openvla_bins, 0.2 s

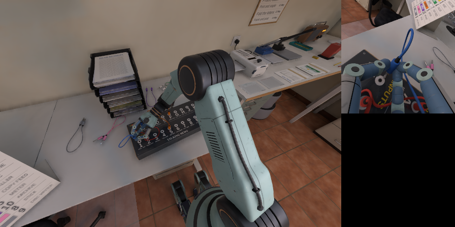R -189 117 601, -67 75 -2, -66 -58 47, 6, tips 0 -23 146, 6 1 147, -5 1 147. Base. Camera 1393, 0 -62 -79

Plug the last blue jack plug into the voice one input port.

128 128 129 128 128 128 32 128 128 128 128 128 128 128 128 128 128 128 128
